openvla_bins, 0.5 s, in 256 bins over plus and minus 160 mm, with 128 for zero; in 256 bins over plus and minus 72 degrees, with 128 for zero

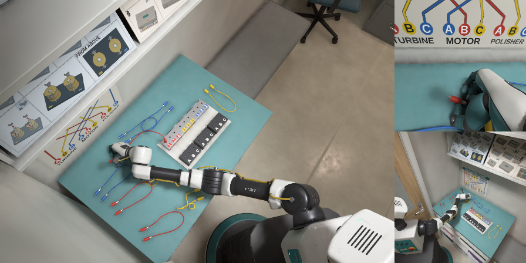R -386 130 1306, -50 59 64, -52 -79 33, 14, tips 18 27 106, 17 67 107, 7 44 74, -10 40 66, -21 39 59. Base. Camera 1272, 5 -41 -91

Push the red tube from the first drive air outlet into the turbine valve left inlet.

128 131 135 128 128 128 36 128 128 128 128 128 128 128 128 128 128 128 128 128 128 128 128 128 128
